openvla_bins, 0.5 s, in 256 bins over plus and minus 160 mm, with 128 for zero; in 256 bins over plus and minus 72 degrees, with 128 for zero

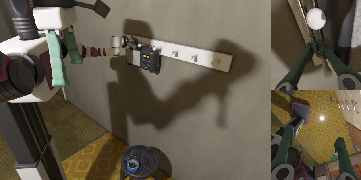R -141 -46 365, 1 86 51, 4 51 -86, 100. L 1 -346 1214, 60 -22 77, -11 93 35, 6. Camera 1585, -1 -86 -51

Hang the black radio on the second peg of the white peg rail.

128 128 128 128 128 128 255 125 128 127 128 128 128 31
